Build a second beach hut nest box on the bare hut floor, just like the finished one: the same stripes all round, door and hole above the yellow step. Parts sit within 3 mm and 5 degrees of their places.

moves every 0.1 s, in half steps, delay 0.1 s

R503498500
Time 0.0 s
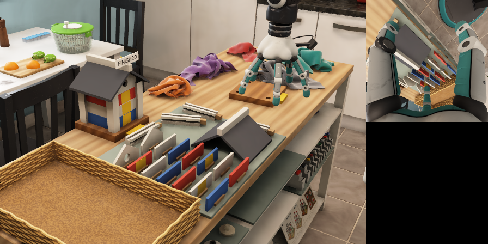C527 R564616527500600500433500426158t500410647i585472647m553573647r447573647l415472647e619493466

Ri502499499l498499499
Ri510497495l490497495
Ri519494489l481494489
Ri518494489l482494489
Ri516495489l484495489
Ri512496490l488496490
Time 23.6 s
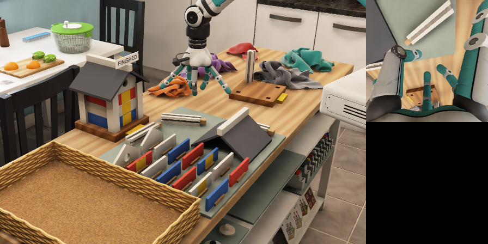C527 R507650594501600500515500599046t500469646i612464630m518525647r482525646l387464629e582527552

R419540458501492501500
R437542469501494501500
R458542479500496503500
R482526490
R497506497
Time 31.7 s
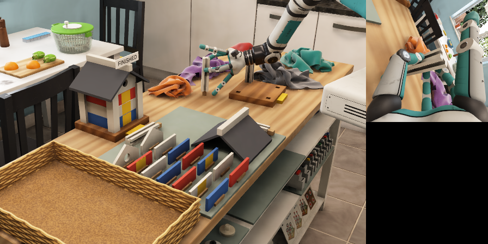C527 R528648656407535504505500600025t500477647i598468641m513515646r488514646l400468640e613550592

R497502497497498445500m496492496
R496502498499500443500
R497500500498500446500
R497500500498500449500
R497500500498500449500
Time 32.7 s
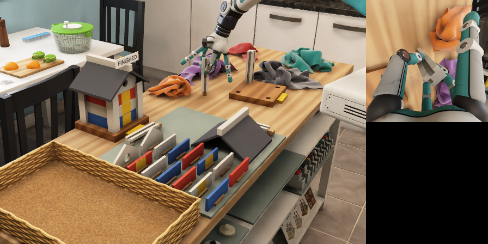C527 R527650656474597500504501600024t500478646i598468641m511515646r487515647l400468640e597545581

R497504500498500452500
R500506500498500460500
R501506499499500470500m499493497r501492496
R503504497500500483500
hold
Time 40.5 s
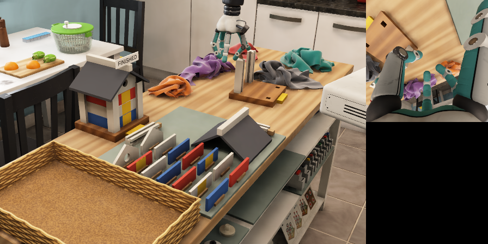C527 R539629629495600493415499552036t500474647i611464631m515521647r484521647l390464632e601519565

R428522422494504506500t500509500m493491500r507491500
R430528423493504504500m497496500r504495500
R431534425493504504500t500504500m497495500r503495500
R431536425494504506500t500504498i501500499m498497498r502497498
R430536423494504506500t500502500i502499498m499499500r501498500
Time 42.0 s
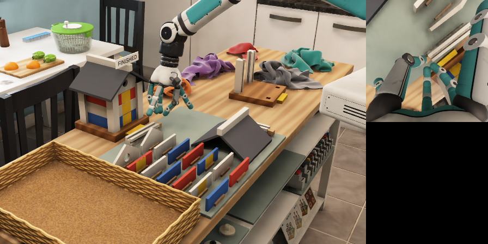C527 R484658572485597480421500561013t500485647i611464631m509512647r491512647l388464630e571542548

hold
hold
hold
hold
R503502500
R503508500
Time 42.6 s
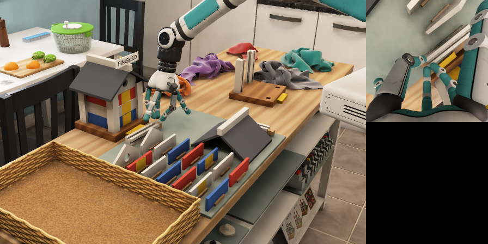C527 R484660571484597480421500561013t500485647i611464631m509512647r491512647l388464630e571542548

R503516500
R503520500
R503516500
R503508500
R500502497
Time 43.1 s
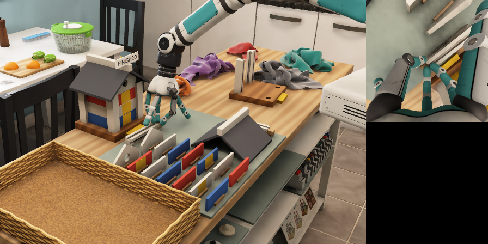C527 R484664572484597480421500561013t500485647i611464631m509512647r492512647l388464630e570545549

R497502491
R491500481r499501500
R485500476
R484500474
R488498478m501502501r499502501
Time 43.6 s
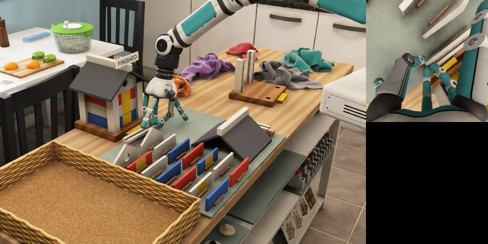C527 R481664568484597480421500561012t500485647i611464631m508511646r491511646l388464630e568547547

R493494487
R500488497
R504484502m501500500
R506482503m500499500
R504488502
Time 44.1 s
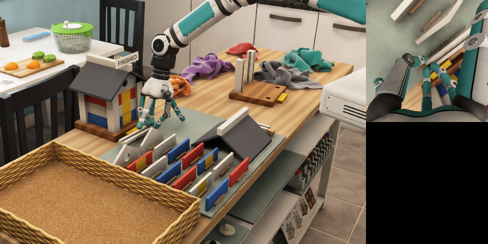C527 R479663566484597480421500561014t500485647i611464631m509513647r491513647l388464630e568545546

Rr501500500
hold
hold
R517470495
R534442490
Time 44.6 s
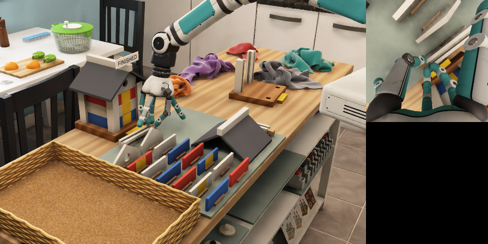C527 R480660565484597480421500561014t500485647i611464631m509512647r491513647l388464630e569543545

R547426486
R553434483
R541450488
R526468492499498499500
R513484496
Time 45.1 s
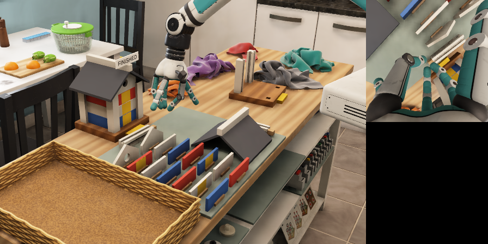C527 R491645562484596479421500561014t500485647i611464631m509512647r492513647l388464630e578526542

hold
hold
hold
R503502500
R503516500e497520500
R503532500e497536500
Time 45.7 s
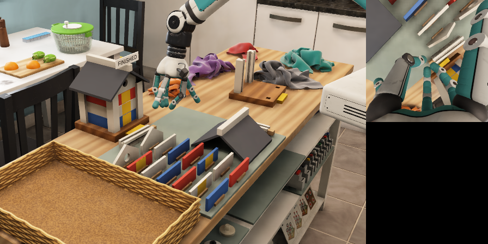C527 R491645562484597479420500561014t500485647i611464631m509512647r492513647l388464630e578527543

R503544500e497546500
R503546500e496548501
R504542499e497546500
R503538500e500544500
R503530500e501540499
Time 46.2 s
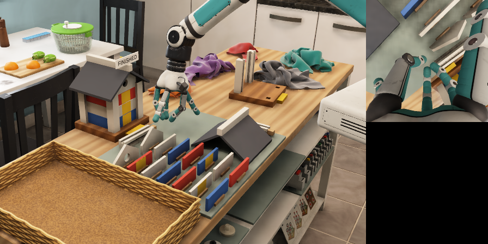C527 R491658562484597479420500561014t500485647i611464631m509512647r492513647l388464630e578539543

R503516500e501526499
hold
hold
hold
hold
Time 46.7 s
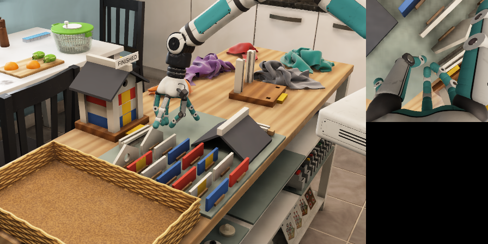C527 R491661562484597479420500561014t500485647i611464631m509512647r492513647l388464630e578542542

R497492489501500499500r500499500
R489482477503500497500t500496500m502503500r498502500
R480470458507502496500t500493500m504506500r496505500
R470460443510502493500t500490500m506508500r494508500
R459456437512500492500t500489500m507510500r493510500
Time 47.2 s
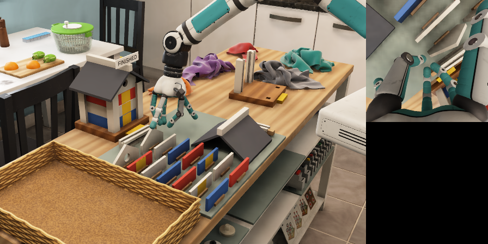C527 R487656554488598484421500561024t500479647i611464631m512516647r489516647l388463630e577540536

R452462441512500492500t500490500m506509500r493509500
R442478456512502492500
R434494474512502492500
R437506491509500492500
R443512501507500493500
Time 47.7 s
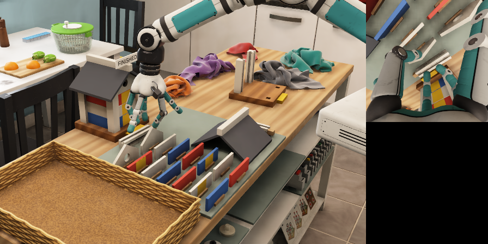C527 R472651544495600494421500562045t500469647i611464630m518525647r482525647l388463630e567553529

R448516506507500496500
R457522505506500497500
R469528502506500497500
R477528502504500499500
R489518503
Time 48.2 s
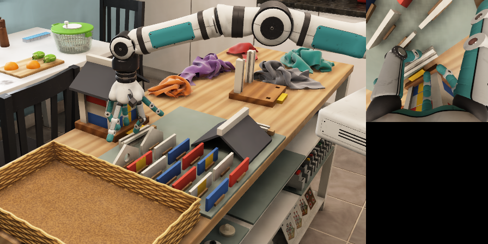C527 R460658545500600499421501562045t500469647i612464630m518525647r482525647l388463630e559580529

hold
hold
hold
hold
hold
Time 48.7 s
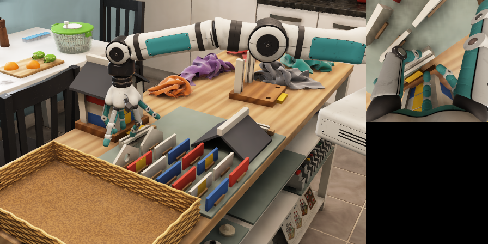C527 R458659546500600500421500562045t500469647i612464630m518525647r482525647l388463630e558583529

R507498499
hold
hold
R506496500
hold
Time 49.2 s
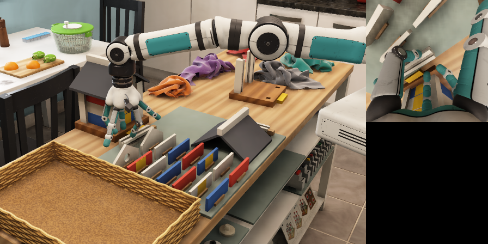C527 R459659546500600500421500562045t500469647i612464630m518525647r482525647l388463630e558581529

hold
R506512500
R506526500
R504534499
R503534500t500503500i501500499m499498500r501498500l499500499
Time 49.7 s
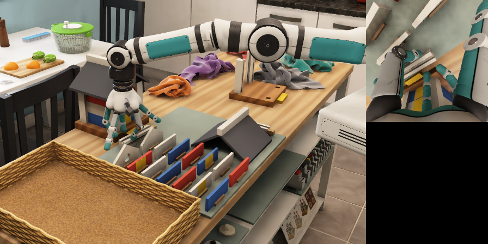C527 R459664546500600500421500562045t500469647i612464630m518525647r482525647l388463630e558584529

R504530502t500506500m497496500r503496500
R506518500500500500500m497496500r503496500
R507506499t500506500i502499498m497496500r503496500
Rt500506500m497495500r503496500
Rt500506500m497496500r503496500
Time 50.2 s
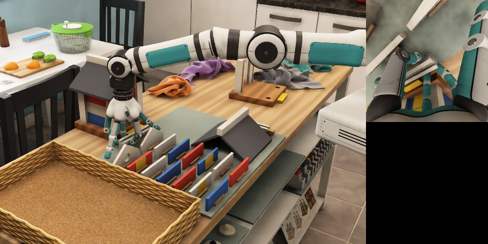C527 R459669546500600500421500562031t500478647i612464630m514520647r486520647l389464631e558587529

Rt500506500m497495500r503496500
Rt500501499m499499499r504495499
Rt500505497m498496498r502497498
Rt500508495i498501502m496494496r503495496l501500500
R504496499t500511494i494502505m495492496r503494496l504501504
R504484499i492503507l506502505
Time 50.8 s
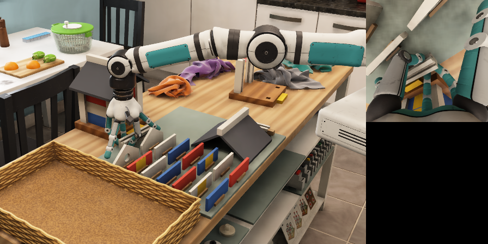C527 R459669546500600500421500562026t500480646i608465634m512518646r488518646l393465634e558588529

R506470500i492503506l506502505
R508450500497500500500t500509496i495502504m497493497l505502504
R516438499493500498500r503493497l505502504
R537434501479498498500
R558438500465496498500
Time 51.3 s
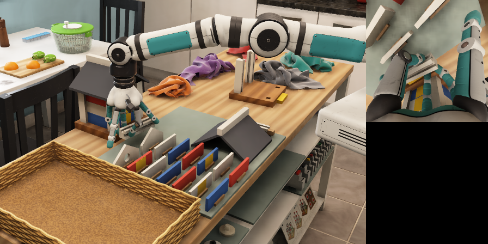C527 R462657545501600493421505561026t500480646i600468640m512518646r488518646l399467639e560574531

R571438499455496499500i499500500m498492497r502493497
R576438499450498503500
R579438502447502509500
R579440510446506516500
R574450526446510521500
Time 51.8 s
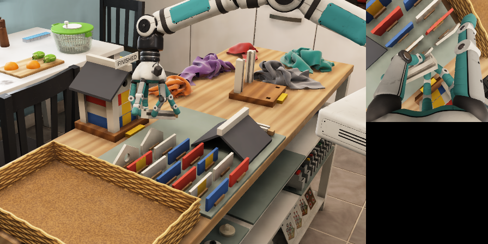C527 R483639546492584446420527554026t500480647i595469643m512518646r488518646l400468640e573548542

R567464550450514526500
R556480571454520530500
R547492590458524534500m499492497r501493498
R541498601465528536500
R540502603471534536500
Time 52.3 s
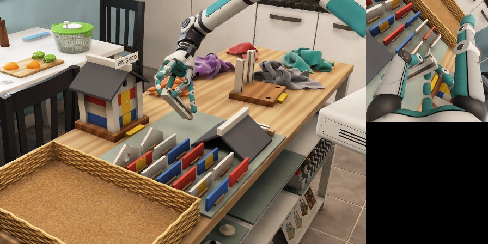C527 R494635565460554425423525559026t500480647i594469644m512517646r488518646l400468640e586544560

R540502600476538536500
R540502600482540536500
R540502600488542536500r500493497
R540502600491546534500
R539500599495550530500
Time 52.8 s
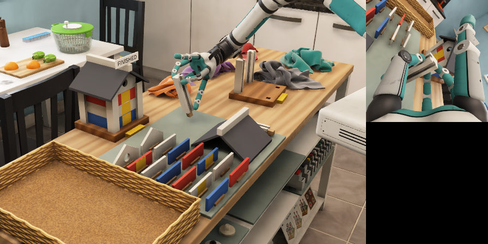C527 R503635593421522443444513582026t500479647i594469644m512517646r488517646l400468640e597548574

R539500596499552528500
R539500596502552526500
R536500596505554520500
R533504590507552516500m500492497r500493497
R531508579508546512500
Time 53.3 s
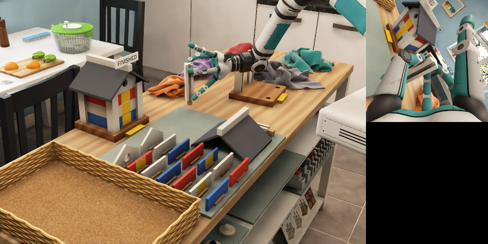C527 R511635621401503488488503599026t500479647i594469644m512517646r488517646l400468640e604549580

R523516559506536506500
R511520529503520503500
R503520506
R499512499
hold
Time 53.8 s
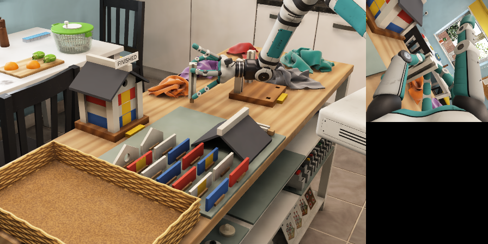C527 R514640629400500504504500600026t500479647i594469644m512517646r488517646l400468640e604553582

hold
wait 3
R501496499
R500496497t500510495m501492497r499493498
hold
hold
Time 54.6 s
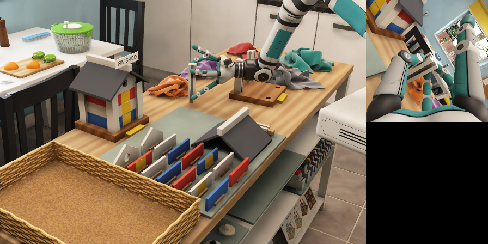C527 R514640629400500504504500600026t500479647i594469644m513517646r487517646l400468640e604552581

hold
R503500500
R503502500
R503506500
R501510499
R501514499499500499500
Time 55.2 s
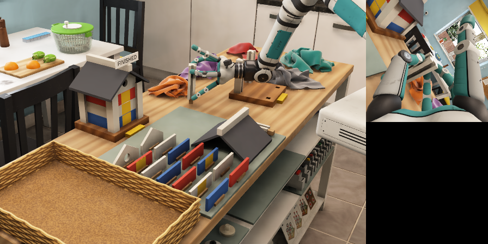C527 R514641629400500504504500600026t500479647i594469644m513517646r487517646l400468640e604554582

R501512499500500497500
R503508500
R501506499
R501506499499500496500
R503506500499500490500
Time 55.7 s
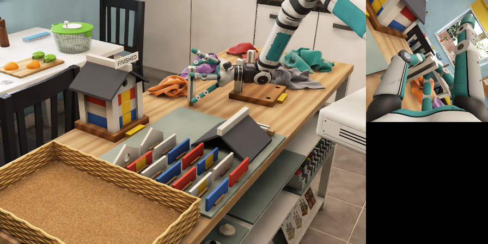C527 R513643629400502504504500600026t500479647i594469644m514517647r488517646l400468640e603555582

R504504499499500484500r498493498
R503504497499500479500
R500504497498500466500
R500502497497500453500m496493497
R500500497497500445500
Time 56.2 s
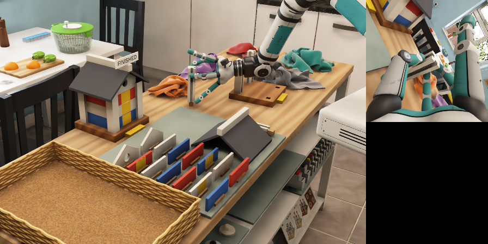C527 R513644629403523504504500600027t500479647i594469644m516516647r487517646l400468640e605544577

R500500497497500442500
R499500499497500445500
R499500499498500449500
R499500499498500452500
R497498500498500458500
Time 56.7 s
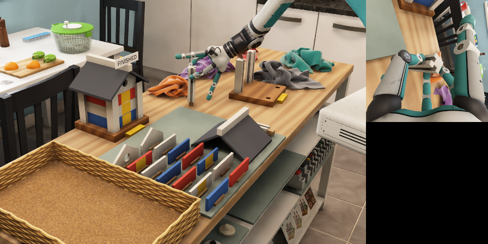C527 R513645629424565503504500600026t500480646i594469644m514517646r487517647l400468640e605534567

R497498500498500460500r500493497
R497500500498500460500
R497500500498500460500
R497502497498500458500
R496502498500500453500
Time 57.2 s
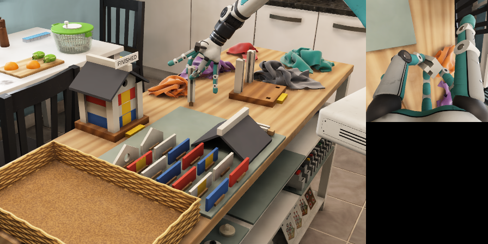C527 R513645629453588501504501600026t500480646i594469644m513517646r486517647l400468640e599536564

R496502498498500449500
R494504500497500442500m498493497r502493497
R497506500498500446500
R499506499500502459500
R501504499499502473500
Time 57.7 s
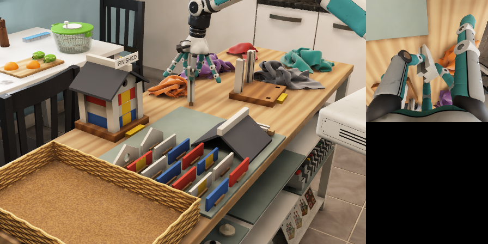C527 R512646629497600500504500600026t500480646i594469644m513517646r487517646l400468640e586552566

hold
hold
hold
hold
R507484499
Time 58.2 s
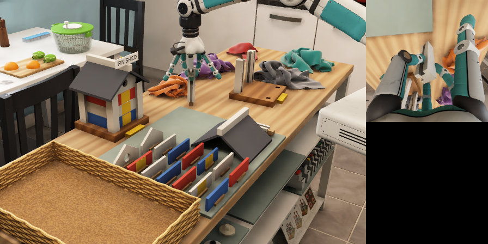C527 R512646629505600500505500600025t500480646i594469644m512517646r487517646l400468640e584555566

R518466499501508499500
R552458503503530500500
R586464506501550501500
R603466507501558501500
R606470507503562500500
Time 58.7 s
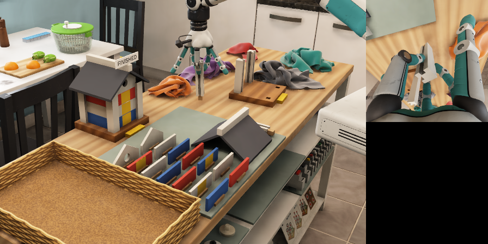C527 R528637631504600500536499593026t500480646i594469644m513517646r487517646l400468640e594540564

R606472507504564502500r502492496
R606472507504562502500
R606472510503562500500
R604476517503562500500
R601484528503562500500
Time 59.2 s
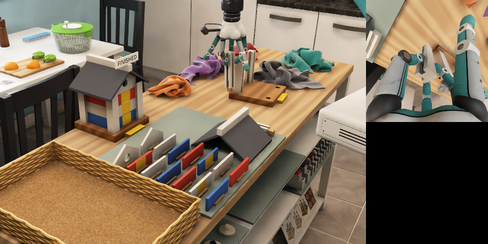C527 R553631633503600501579497561025t500480646i594469644m513517646r487517646l400468640e610524560

R598490536501562501500
R594498546503562503500
R592504553504562502500
R591506557503562500500
R590506560503562500500
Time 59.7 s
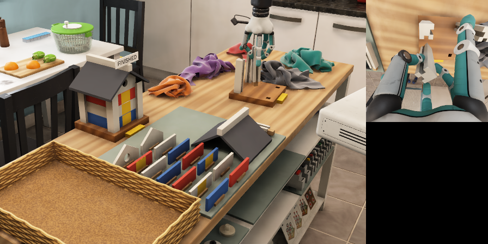C527 R581631647502600502600498500025t500480646i594469644m512517646r487517646l400468640e620523564

R592506559504562502500
R586508556504560502500
R570514544504548502500
R549522531503532500500
R525522515501516499500
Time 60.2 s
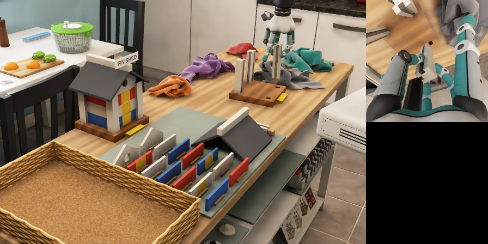C527 R600634660502600504590500456025t500480646i594469644m512517646r487517646l400468640e627527571

R507520502
R500510497
hold
hold
hold
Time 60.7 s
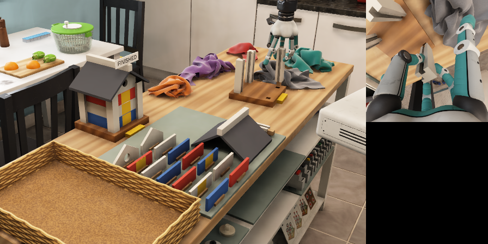C527 R602638661503600504588499452025t500480646i594469644m512517646r487517646l400468640e627528573

R503500497501500504500
R506502497503500509500
R506500497501500507500
hold
hold
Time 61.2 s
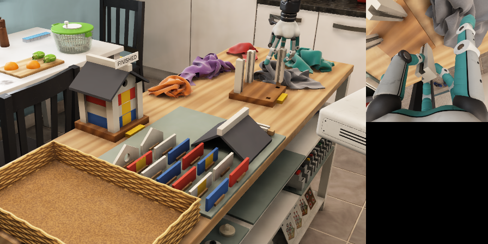C527 R602638661499600505588503452025t500480646i594469644m512517646r487517646l400468640e628527572

hold
hold
R500500497
hold
hold
R500498497
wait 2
R501502499
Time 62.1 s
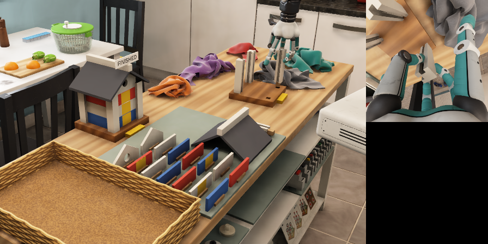C527 R602639661499600505588503452025t500480646i594469644m512517646r487517646l400468640e628527572

R501506499
R501508499
R501506499
R500504497
R500502497
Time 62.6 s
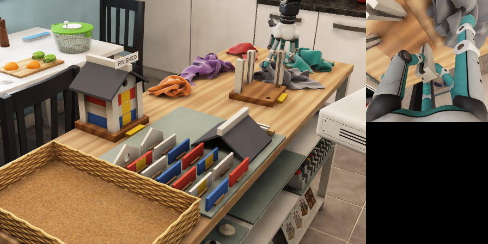C527 R602641661499600504588503452025t500480646i594469644m512517646r487517646l400468640e628528573

hold
Rm499494498r502493497
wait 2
R501502499t500508496m500495498r501494497
R501506499t500507497m501496499r501495498
R501510499t500506497i506498496r500496498l499500499
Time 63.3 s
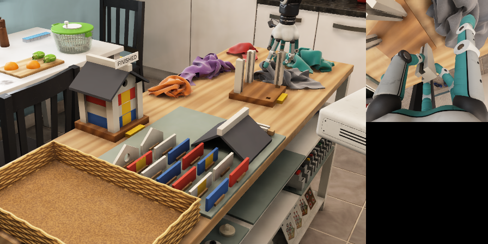C527 R602642661499600505588503452026t500480646i594469644m513517646r487517646l400468640e628528573

R501514499t500506498i507498495m501497499r500496499l498499499
R501514499t500505498i508497495l497499498
R501508499t500504498i504499497m501498499r500497499l497499498
R501502499t500501499i501500500m500499499r500499499l501500500
Rt500499500i498501502m500500501r500500499l502501502
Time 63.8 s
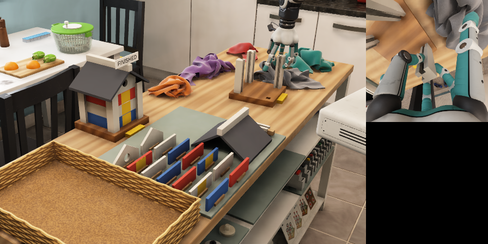C527 R602645661499600505588503452027t500479647i597469642m513518646r487518646l400468640e628530574

Rm500501500r499501500
Rt500499500m501501500l502501502
Rr499501500
Rt500496499i503499498m503502500r498503500l499499499
Rt500493499i507497495m504505500r496505500l494498496
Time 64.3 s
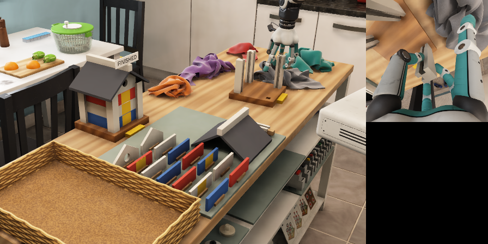C527 R602645661499600505588503452033t500476646i595469643m515519647r485520646l402468642e628530574

Ri508497494l494498496
Rt500497500i513496490r498503500l490497492
Ri510497492l493498494
Rl494498495
Ri512496490l493497494
